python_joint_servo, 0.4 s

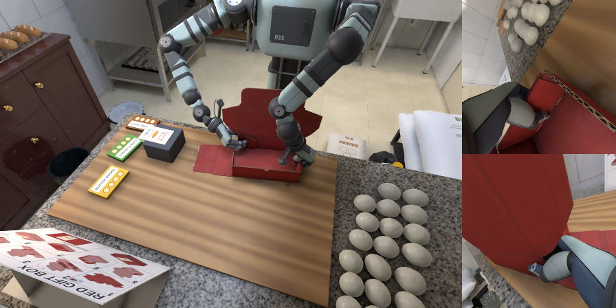R joints 48 59 85 101 -1 -20 -46, 397 -86 808, -32 89 -32, 95 29 -15, 2, tips 12 32 103, 16 46 103, 4 48 104, -10 47 102. L joints 100 -6 35 77 65 -31 82, 440 127 784, -17 -21 -96, 19 -97 18, 3, tips 13 -31 104, 17 -47 105, 4 -47 104, -11 -46 102. Torso joints 734. Base. Camera 1075 95 1514, -63 -22 -75, -31 95 -2
right.servo_j([0.837, 1.022, 1.482, 1.764, -0.025, -0.343, -0.802])
right.gripper.move(0.002)
right.move_thumb(0.012, 0.032, 0.103)
right.move_index(0.016, 0.046, 0.103)
right.move_middle(0.004, 0.048, 0.104)
right.move_ring(-0.010, 0.047, 0.102)
left.servo_j([1.740, -0.108, 0.619, 1.349, 1.141, -0.549, 1.430])
left.gripper.move(0.003)
left.move_thumb(0.013, -0.031, 0.104)
left.move_index(0.017, -0.047, 0.105)
left.move_middle(0.004, -0.047, 0.104)
left.move_ring(-0.011, -0.046, 0.102)
torso.move(0.734)
base.move(0.000, 0.000, 0.000)

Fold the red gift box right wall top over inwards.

right.servo_j([0.790, 1.004, 1.491, 1.835, -0.107, -0.173, -0.781])
right.gripper.move(0.000)
right.move_thumb(0.018, 0.069, 0.079)
right.move_index(0.017, 0.026, 0.091)
right.move_middle(0.004, 0.036, 0.097)
right.move_ring(-0.009, 0.042, 0.099)
left.servo_j([1.735, -0.138, 0.530, 1.248, 1.105, -0.578, 1.263])
left.gripper.move(0.000)
left.move_thumb(0.019, -0.070, 0.077)
left.move_index(0.016, -0.023, 0.091)
left.move_middle(0.004, -0.036, 0.098)
left.move_ring(-0.010, -0.041, 0.099)
